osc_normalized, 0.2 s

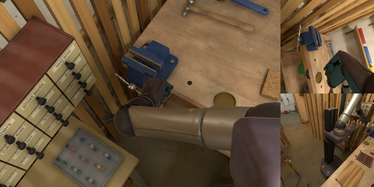R 155 506 211, 32 -33 -89, 83 55 10, 0, tips 21 44 80, 17 48 125, 6 44 75, -10 40 67, -22 39 60. Camera -142 266 1098, 28 32 -91, 55 -82 -12

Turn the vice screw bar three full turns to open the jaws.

[-0.017, 0.085, -0.084, -0.191, -0.105, 0.261, 1.00, 0.000, 0.000, 0.000, 0.000, 0.000, 0.000, 0.000, 0.000, 0.000, 0.000, 0.000, 0.000, 0.000, 0.000, 0.000]
